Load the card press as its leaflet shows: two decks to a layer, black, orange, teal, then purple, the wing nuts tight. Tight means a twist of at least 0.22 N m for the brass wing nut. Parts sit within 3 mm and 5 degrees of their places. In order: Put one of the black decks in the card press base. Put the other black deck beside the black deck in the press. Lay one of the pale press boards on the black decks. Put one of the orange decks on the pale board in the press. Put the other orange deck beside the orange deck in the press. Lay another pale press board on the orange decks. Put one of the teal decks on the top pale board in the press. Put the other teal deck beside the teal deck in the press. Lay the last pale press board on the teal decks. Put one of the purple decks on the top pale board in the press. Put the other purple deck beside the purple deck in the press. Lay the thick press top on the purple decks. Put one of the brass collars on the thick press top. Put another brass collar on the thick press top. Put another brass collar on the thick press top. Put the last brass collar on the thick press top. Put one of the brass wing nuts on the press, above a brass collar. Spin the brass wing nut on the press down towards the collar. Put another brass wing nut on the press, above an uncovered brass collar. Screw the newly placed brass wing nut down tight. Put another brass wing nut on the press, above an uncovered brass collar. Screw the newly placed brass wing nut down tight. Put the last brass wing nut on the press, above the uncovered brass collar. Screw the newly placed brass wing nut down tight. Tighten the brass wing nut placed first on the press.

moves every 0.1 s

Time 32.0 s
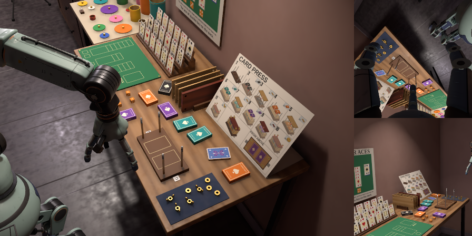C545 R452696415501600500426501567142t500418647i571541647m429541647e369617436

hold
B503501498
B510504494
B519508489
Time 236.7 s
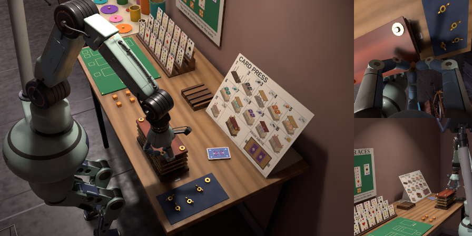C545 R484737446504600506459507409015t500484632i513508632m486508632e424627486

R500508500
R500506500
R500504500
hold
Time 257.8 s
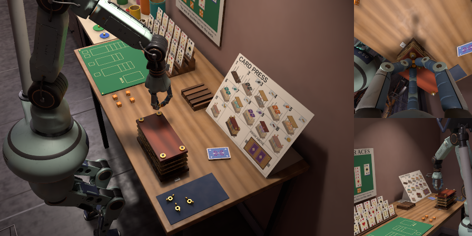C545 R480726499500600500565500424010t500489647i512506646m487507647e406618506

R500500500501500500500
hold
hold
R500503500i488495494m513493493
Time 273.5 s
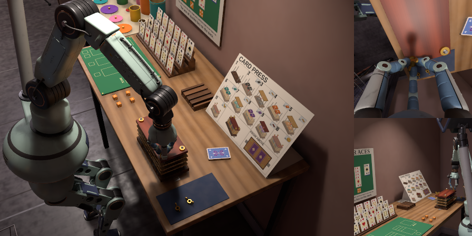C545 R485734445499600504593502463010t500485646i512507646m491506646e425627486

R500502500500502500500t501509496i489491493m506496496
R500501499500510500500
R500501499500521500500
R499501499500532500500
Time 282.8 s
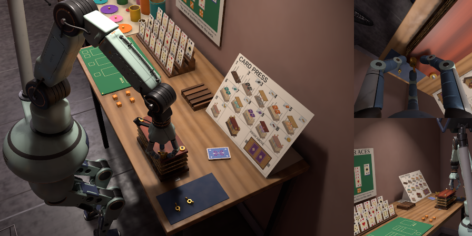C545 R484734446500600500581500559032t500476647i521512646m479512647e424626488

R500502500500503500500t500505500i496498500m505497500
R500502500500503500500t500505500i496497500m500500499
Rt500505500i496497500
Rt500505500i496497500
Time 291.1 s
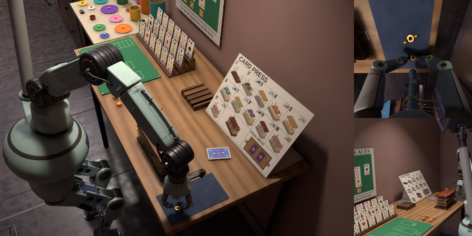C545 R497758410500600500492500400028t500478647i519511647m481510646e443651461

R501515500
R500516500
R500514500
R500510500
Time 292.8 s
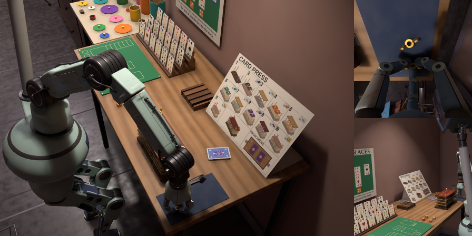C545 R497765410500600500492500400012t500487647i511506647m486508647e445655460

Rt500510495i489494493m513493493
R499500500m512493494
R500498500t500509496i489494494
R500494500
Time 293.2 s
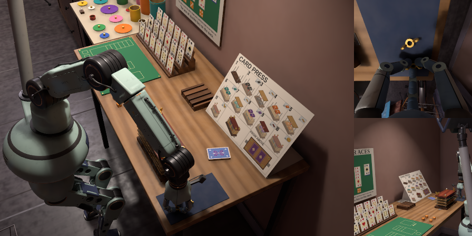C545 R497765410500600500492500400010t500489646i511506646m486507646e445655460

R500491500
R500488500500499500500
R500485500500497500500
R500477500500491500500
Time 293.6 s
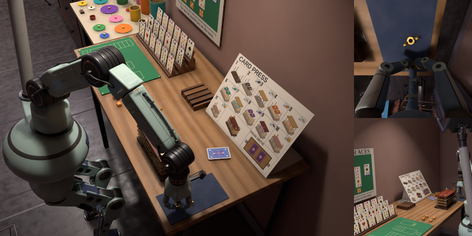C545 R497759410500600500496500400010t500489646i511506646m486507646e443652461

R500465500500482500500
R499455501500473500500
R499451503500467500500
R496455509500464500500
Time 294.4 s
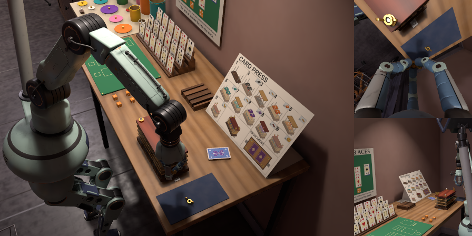C545 R491730425501600500581499442010t500489646i511506646m486507646e431633475

R479490548500463501500
R479492548500463501500
R479493549501462501500
R479494549501462501500
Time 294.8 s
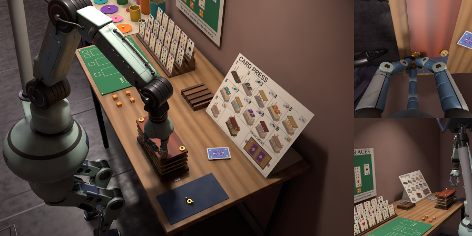C545 R481726446500600499600500494010t500489646i511506646m486507646e420624489

R480495549501463500500
R480496550501463500500t500508496i488495493m512494494
R480497550501463501500
R479497549501463501500
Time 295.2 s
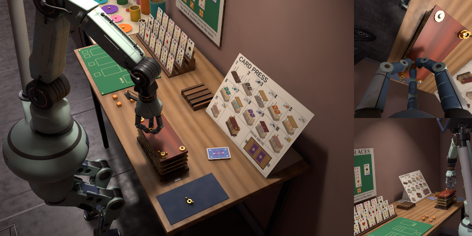C545 R472725468500600499587500549010t500489646i511506646m487507646e407618500

R480497549501463500500
R481498546501466500500
R483501542501470501500
R487504532501477501500
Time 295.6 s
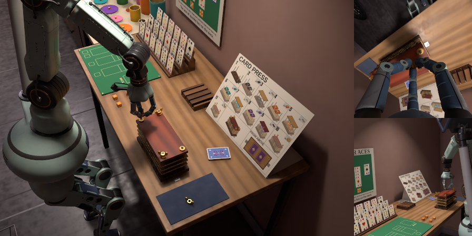C545 R464725487500600500554500584010t500489646i511506646m487507646e395615507

R492505520501486500500
R497504509501494500500
R499502503
R500501501
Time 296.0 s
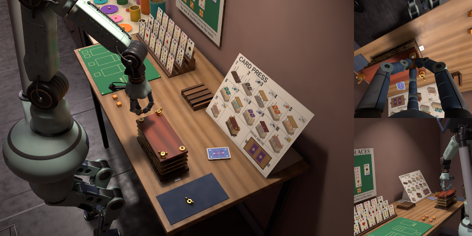C545 R462726491500600500547500588010t500489646i511506646m487507646e392614507

hold
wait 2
R500503500
R500506499
R500510499
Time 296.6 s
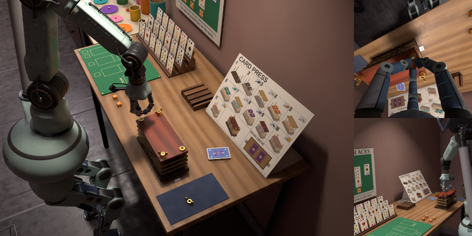C545 R462728490500600500547500588010t500489646i511506646m486507646e393615507

R500513499
R499512499
R500510500
R500508500
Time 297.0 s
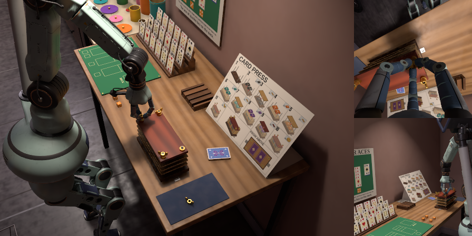C545 R462733490500600500547500588010t500489646i511506646m487507646e397615506

R500506500
hold
R500503500500502500500
R500503500500510500500
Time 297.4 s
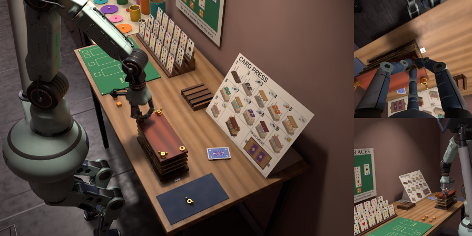C545 R462733490500600500549500587010t500490646i511507646m487508646e397615506

R499503500500520500500
R499503500500532501500
R500503500500542501500
R502502501500545500500i487497495
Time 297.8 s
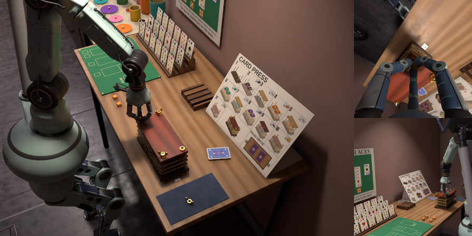C545 R462734490500600500586500552010t500489646i513504646m488509646e398615506

R501500501500544500500
R501501500500537500500
R502501500499528500500i486500495m510492494
R502501500499516500500
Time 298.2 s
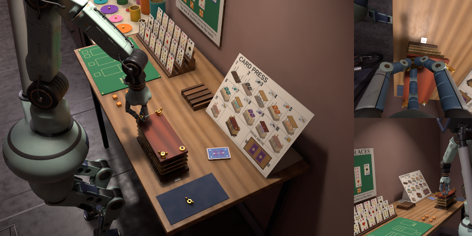C545 R462734491500600500600500506010t500489646i512503646m488508646e398615506

R501501499i486501494
hold
hold
hold
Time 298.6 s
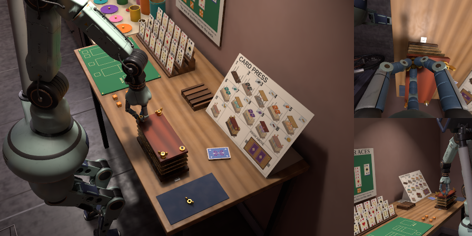C545 R462734491500600500600500504010t500489646i512504646m488508646e397615506

R501495499t500504498i493500497m505496497
R501489499t500499500i500499500m501500500
R501485499t500498500i501501500m498501500
R501485499500496500500t500496500i503503500m496502500
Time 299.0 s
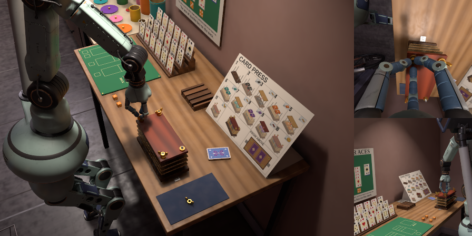C545 R462730490500600500600500505012t500487646i514504646m487508646e395615507

R501491499500478500500t500488500i508508500m490505500
R501497500501459500500t500488500i509508500
R500500500501450500500
R500500502500451500500
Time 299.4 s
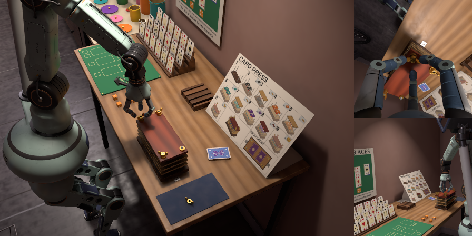C545 R462728490500600500580500560034t500475646i522512646m478513646e394615507

R500500509500462500500
R501500518500473500500
R502500521500473500500
R502501521500470499500
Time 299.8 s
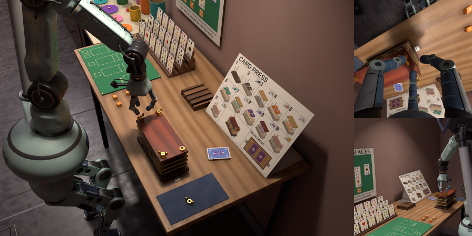C545 R463728498500600500544500590035t500474646i523512646m478513646e393615507

R501506513500480499500
R499511504501493500500
R500508500
R500503500500500500500
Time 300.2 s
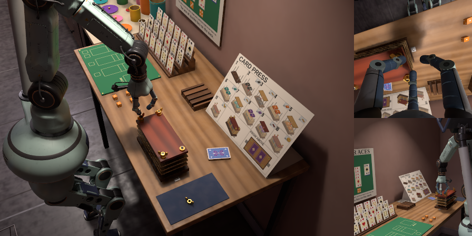C545 R463731500500600500533500595035t500474646i523512646m478513646e395615507

hold
hold
R509501501
R517501500
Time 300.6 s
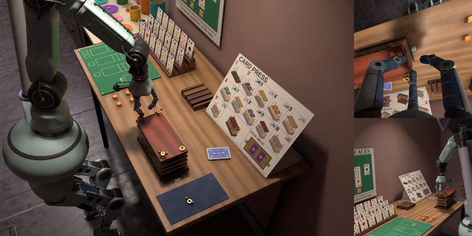C545 R465732500500600500533500595035t500474646i523512646m478513646e396615507

R517501492
R512500483
R502500479t500498501m500500501
R491501481t500496502
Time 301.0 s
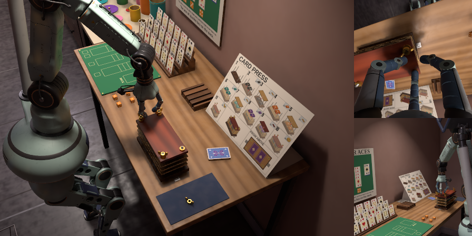C545 R468731494500600500532500595033t500478645i523512646m481516646e400616506

R482502488t500495502m497497501
R478502498t500494502m498498500
R481500510t500495501
R488500518
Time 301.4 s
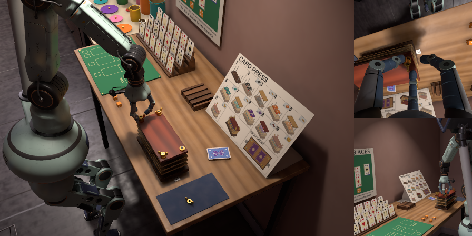C545 R461732495501600500532500595038t500471648i523512646m478513646e394615507

R500500520
R510500518
R518500510t500504499
R522500500t500506498
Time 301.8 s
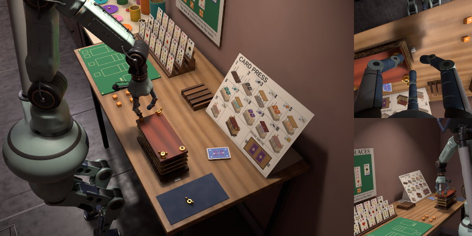C545 R464732501499600500533501594038t500470647i523512646m478513646e396615507

R522500489t500506498
R514501481t500504499
R501501479
R489501481
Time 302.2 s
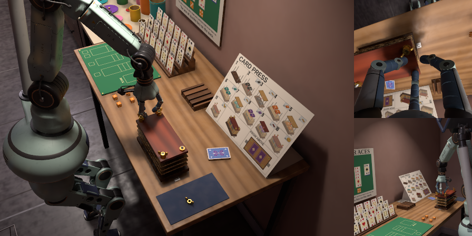C545 R468732494500600500533500595032t500479645i523512646m481517646e401616506

R481501488t500496502m497497501
R478501498t500494503m497498501
R482501511t500494502m499499500
R489501519t500496501
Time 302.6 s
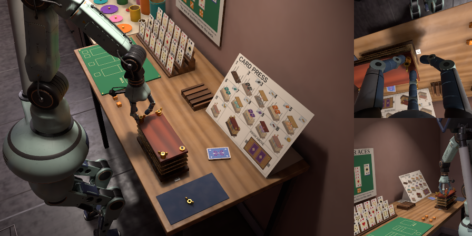C545 R461732495501600500532500595037t500472648i523512646m477513647e394615507

R501500520
R511500517
R518500509t500504499
R522500499t500506498
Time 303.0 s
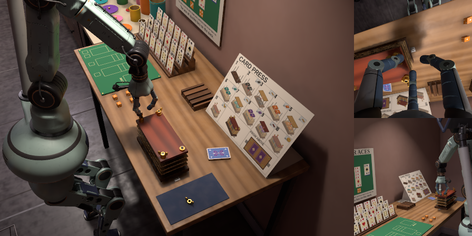C545 R464732501500600500533500594038t500471648i523512646m478513646e397615507

R521500488t500506498
R513501480t500504499
R499501479
R488501482t500497501
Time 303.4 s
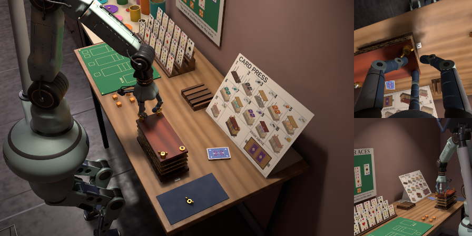C545 R468732494500600500532500595032t500479645i523512646m481517646e401616506

R480501489m497496501
R478501499t500494502m497497500
R482501512t500494502m499499500
R490501520t500496501
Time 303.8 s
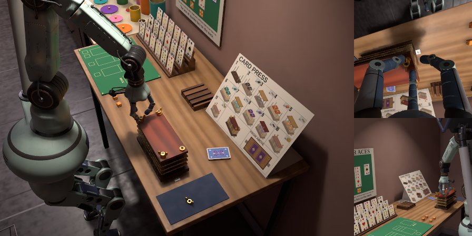C545 R460733495501600500532500595038t500471647i523512646m477513646e394615507

R502500520
R513500516
R519500507t500504499
R522500498t500506499
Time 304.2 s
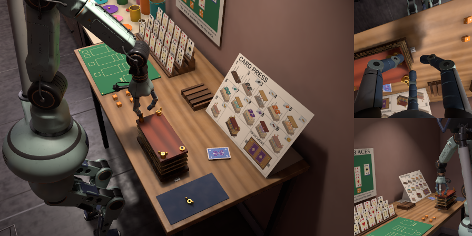C545 R465733501500600500533500594038t500471647i523513646m477513646e397615507

R521500486t500506499
R512501479t500505499
R499501478
R487501482t500495502
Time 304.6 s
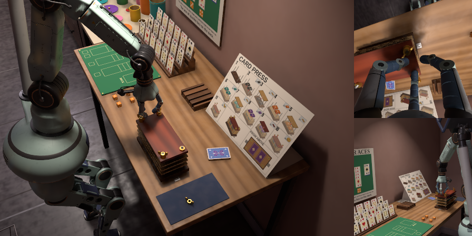C545 R468732494500600500533500595030t500483644i523513646m480515646e401616506

R480501490t500491503m498497501
R479502499t500489504m499499501
R486504497t500486504
R493505491t500484505
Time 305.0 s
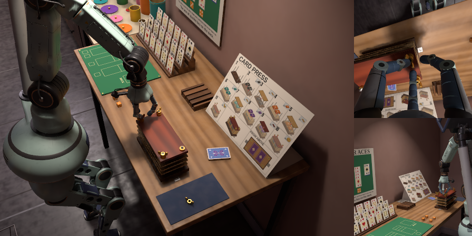C545 R464733492501600500532500595028t500486642i523513646m477513647e396615507

R496505491t500481506
Rt500477507m500500499
Rt500497500
R500500500t500506499
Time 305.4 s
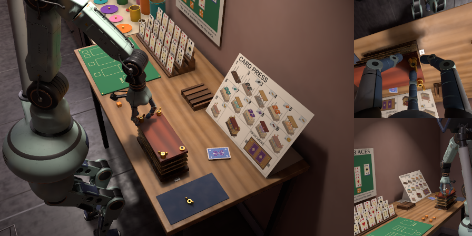C545 R462734490500600500533500595040t500467648i523513646m478513646e398615506

Rt500508498
Rt500505499
hold
hold
R500500500500493500500t500505500i496498500m504498500
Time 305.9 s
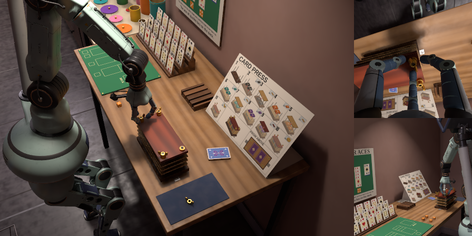C545 R462734490500600500533500595036t500474647i523513646m478513646e398615506

R500501500500485500500
R500502500500482500500t500505500i496498500
R500502500500483500500t500505500i496498500m504498500
R500501500500490500500t500505500i496498500m499500500
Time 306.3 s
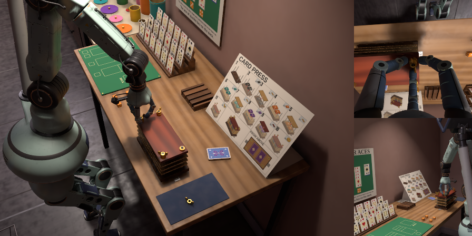C545 R462735490500600500509500600026t500480647i518510646m481511646e398615506

Rt500505500i496498500
Rt500505500i496498500m500501500
R500500500500501500500t500505500i496498500
R500500500500507500500t500505500i496498500
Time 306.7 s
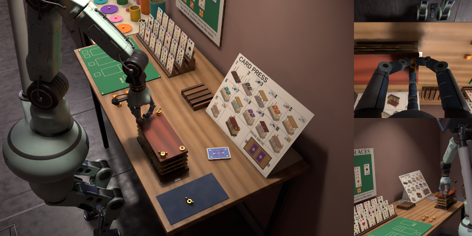C545 R462735490500600500507500600019t500486647i514508646m480511647e398615506

R500500500500516500500t500500499i496498500
R500500500500531500500t500503499i498499499m503499499
R500500500500544500500t500506497i494497496m507496497
R500500500500551500500t500508496i491496495m508495496
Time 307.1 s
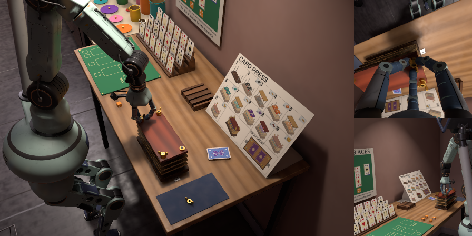C545 R462735490500600500548500587017t500487647i514506647m483510646e398615506

R500500501500553500500t500509496i489496495m507496497
R501500502500554500500t500509496i488495494m505497498
R501500501500555500500m504498498
R501499501500555500500
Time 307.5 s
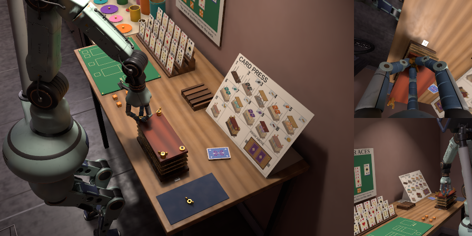C545 R462735490500600500596500526012t500488647i514505646m488507643e398615506

R502499501500555500500
R502500501500555500500
R502499500500555500500
R502499500500555500500
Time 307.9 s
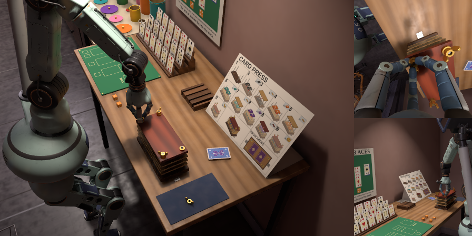C545 R462735490500600500585500447012t500487647i514505646m488507643e398615506

R502500500500554500500
R502499499500553500500
R502499499499549500500
R502500499499537500500
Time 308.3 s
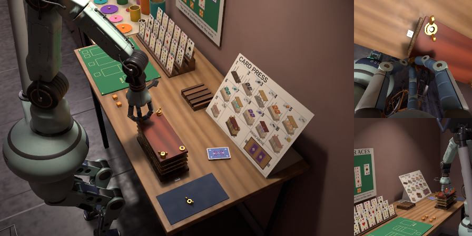C545 R462735491499600500524500403012t500487647i515504646m489506643e398615506

R503499498500524499500
R504499498500512499500
hold
hold
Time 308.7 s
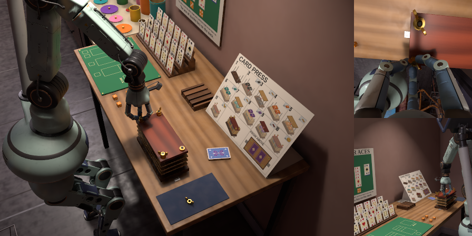C545 R461735491499600500502500400012t500487647i518504647m491505642e398615506

hold
hold
R505500498500508499500
R505500498500515499500
R506499498500518500500
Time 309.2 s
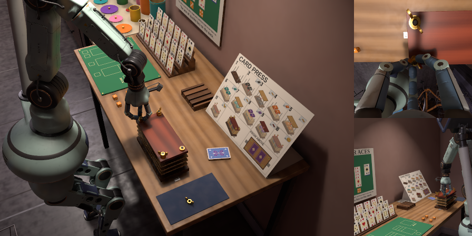C545 R461735491500600500489500401012t500488647i520503647m491505642e398615506

R506499497499517500500
R507500497499511499500
R508500497500505499500
hold
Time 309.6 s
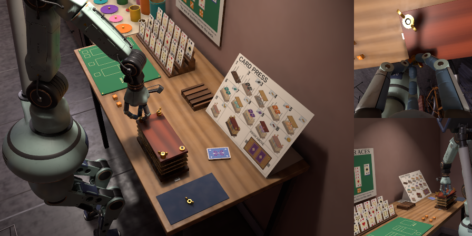C545 R460735491500600500477500403011t500491645i521502647m491505642e397615506

hold
hold
R508499497500494500500t500503498i490499497
R508499497500487500500t500499500i499500500
R508500497500484500500t500498500i502501500m498501500
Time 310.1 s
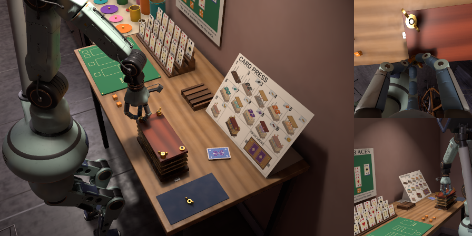C545 R461735491500600500487500401012t500490646i521503648m491505642e397615506

R508499498500484499500t500496500i504502500m496502501
R507493498500490499500t500491500i504505500m493504502
R507485498t500489500i499505499m494503503
R509475495t500489500i496505499m495503503
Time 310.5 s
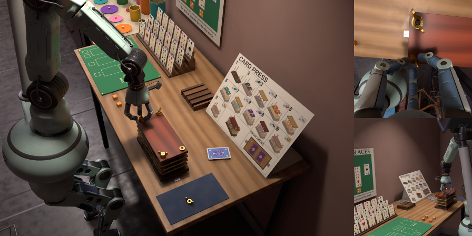C545 R461732490499600500503500400025t500480646i524507647m485508643e396615507

R513469489t500493500i496504499m497502503
R516477477500499500500t500499501m498502502
R522488465500497500500t500503500i498501500m498501501
R527497458500490501500
